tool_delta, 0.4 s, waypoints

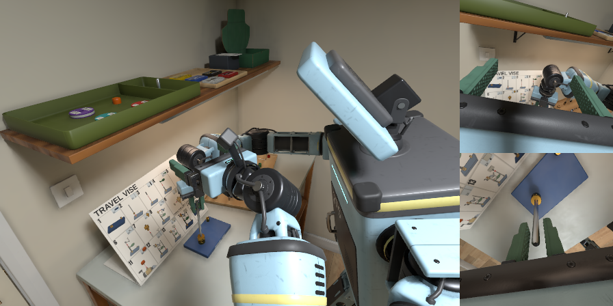R -136 589 682, 0 100 0, 86 0 50, 22. L -74 255 462, -63 7 77, 78 -1 63, 110. Base. Camera 782, -2 48 88, 100 4 0

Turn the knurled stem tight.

R500500499500500394500 B500500500
